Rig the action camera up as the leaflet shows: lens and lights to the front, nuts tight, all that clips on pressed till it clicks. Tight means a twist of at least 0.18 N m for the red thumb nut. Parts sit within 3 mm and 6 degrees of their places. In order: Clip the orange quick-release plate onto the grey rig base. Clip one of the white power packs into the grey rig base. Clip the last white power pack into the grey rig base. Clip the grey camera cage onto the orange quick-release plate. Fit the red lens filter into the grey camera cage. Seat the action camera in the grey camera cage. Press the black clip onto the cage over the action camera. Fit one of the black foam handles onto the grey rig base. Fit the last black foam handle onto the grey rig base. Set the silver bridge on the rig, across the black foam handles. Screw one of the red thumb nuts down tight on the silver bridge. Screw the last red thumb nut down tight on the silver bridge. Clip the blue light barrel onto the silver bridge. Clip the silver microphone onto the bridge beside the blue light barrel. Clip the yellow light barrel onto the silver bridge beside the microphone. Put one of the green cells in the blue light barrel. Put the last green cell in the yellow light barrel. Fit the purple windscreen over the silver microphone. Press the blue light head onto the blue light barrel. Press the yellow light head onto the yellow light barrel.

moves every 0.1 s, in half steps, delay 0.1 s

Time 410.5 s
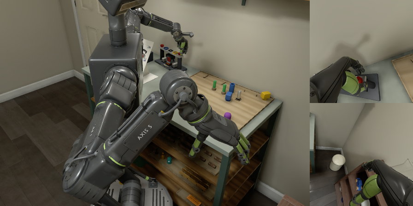C533 R535612360499600500600501499096t515488623i521606624m504606625r487607622l472604602e459614343 L546665658501600500451500413028t514475624i523431625m506431625r490460566l478461560e467588609

L432496535
L434496501
L473498468t492493499
L535500450t498497500
L570500461t500499500
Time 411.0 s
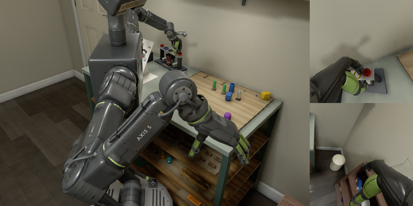C533 R535612360499600500600501499096t515488623i521606624m504606625r487607622l472604602e459614343 L535665660501600501452501412031t514475624i523427626m506431625r490460566l478461560e464581607

L567502494i501507499
L525502529
L464498548
L430496535
L433496499
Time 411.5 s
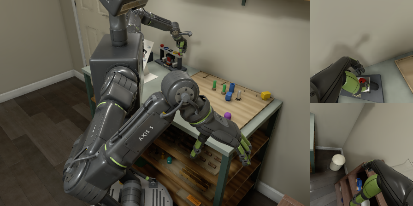C533 R536612359499600500600501499096t515488623i521606624m504606625r487607622l472604602e459615343 L542665662501600500451500413032t524479625i524432625m506431625r490460566l478461560e467588609

L474498469t491494499i499500500
L535502450t498498500
L570500461
L563502496t501500500i500507499
L525500529
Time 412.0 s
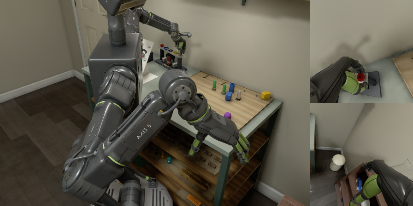C533 R535612360499600500600501499096t515488623i521606624m504606625r487607622l472604602e459614343 L544665657501600500451501413030t514475624i523431625m506429626r490460566l478461560e466584608

L466498547
L431496534500500500500
L433496499
L472496470t491494499
L535500450t498498500
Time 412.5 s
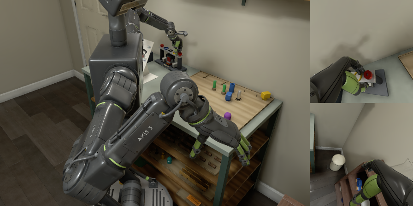C533 R535612359499600500600501499096t515488623i521606624m504606625r487607622l472604602e459614343 L535665661500600500452500413030t516476624i523432625m506431625r490460566l478461560e465582607

L570502461i501502500
L567502494t501500500i501507499
L525500529
L463498547
L431496534
